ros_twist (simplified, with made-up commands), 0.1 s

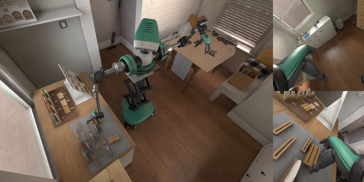R 124 -654 60, 0 0 -100, -100 -2 0, 71, tips 16 -12 123, 15 104 124, 6 43 74, -10 41 66, -21 39 60. L 343 392 591, 0 0 -100, -100 0 0, 96, tips 15 12 123, 21 -106 124, 4 -106 125, -13 -107 122, -28 -104 102. Base. Camera 782 -745 1268, -46 41 -79, 60 79 6

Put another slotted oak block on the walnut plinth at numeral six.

right_twist: {linear: {x: 0.001, y: -0.001, z: -0.066}, angular: {x: -0.03, y: -0.03, z: 0.00}}
right_gripper: {position: 0.071}
right_thumb: {thumb_x: 0.000, thumb_y: 0.000, thumb_z: 0.000}
right_index: {index_x: 0.000, index_y: 0.000, index_z: 0.000}
right_middle: {middle_x: 0.000, middle_y: 0.000, middle_z: 0.000}
right_ring: {ring_x: 0.000, ring_y: 0.000, ring_z: 0.000}
right_little: {little_x: 0.000, little_y: 0.000, little_z: 0.000}
left_twist: {linear: {x: 0.000, y: 0.000, z: 0.000}, angular: {x: 0.00, y: 0.00, z: 0.00}}
left_gripper: {position: 0.096}
left_thumb: {thumb_x: 0.000, thumb_y: 0.000, thumb_z: 0.000}
left_index: {index_x: 0.000, index_y: 0.000, index_z: 0.000}
left_middle: {middle_x: 0.000, middle_y: 0.000, middle_z: 0.000}
left_ring: {ring_x: 0.000, ring_y: 0.000, ring_z: 0.000}
left_little: {little_x: 0.000, little_y: 0.000, little_z: 0.000}
cmd_vel: {linear: {x: 0.000, y: 0.000}, angular: {z: 0.00}}
